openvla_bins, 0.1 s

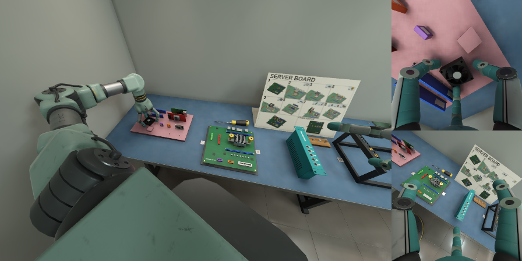R 368 -2 272, -6 -20 98, 99 8 7, 142, tips 0 -82 147, 71 41 147, -71 41 147. L -282 -62 785, 0 67 74, -42 68 -61, 70, tips 0 43 147, 37 -21 147, -37 -22 147. Base. Head 38 48. Camera 575, 0 -66 -75

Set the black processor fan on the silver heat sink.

128 128 128 128 128 128 255 128 128 128 128 128 128 128 128 128 128 128 128 128 128 128 125 128 128 128 128 128 128 128 128 128 128 128 128 128 128
